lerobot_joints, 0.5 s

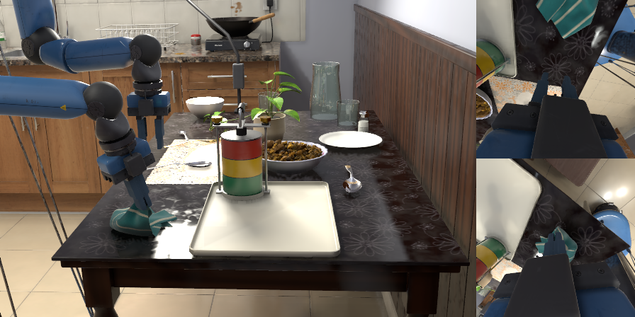R joints 2 -8 93 11 -73 44, 434 -186 99, 23 18 -96, -71 -65 -28, 2. L joints -23 -1 97 0 -96 -67, 402 78 148, 0 0 -100, -100 0 0, 29. Torso joints 834. Base. Camera 707 -1274 525, -7 95 -29, 100 6 -3
{"right_j1.pos": 1.6, "right_j2.pos": -7.5, "right_j3.pos": 93.3, "right_j4.pos": 10.9, "right_j5.pos": -73.1, "right_j6.pos": 44.0, "right_grip.pos": 2, "left_j1.pos": -23.1, "left_j2.pos": -1.0, "left_j3.pos": 97.0, "left_j4.pos": 0.0, "left_j5.pos": -96.3, "left_j6.pos": -67.0, "left_grip.pos": 31, "t1.pos": 833.8, "forward.pos": 0.0, "left.pos": 0.0, "turn_left.pos": 0.0}

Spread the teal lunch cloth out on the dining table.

{"right_j1.pos": 10.0, "right_j2.pos": -4.4, "right_j3.pos": 83.4, "right_j4.pos": 14.8, "right_j5.pos": -70.1, "right_j6.pos": 37.4, "right_grip.pos": 0, "left_j1.pos": -22.9, "left_j2.pos": -1.1, "left_j3.pos": 97.0, "left_j4.pos": 0.2, "left_j5.pos": -96.1, "left_j6.pos": -67.3, "left_grip.pos": 31, "t1.pos": 833.9, "forward.pos": 0.1, "left.pos": 0.0, "turn_left.pos": 0.0}
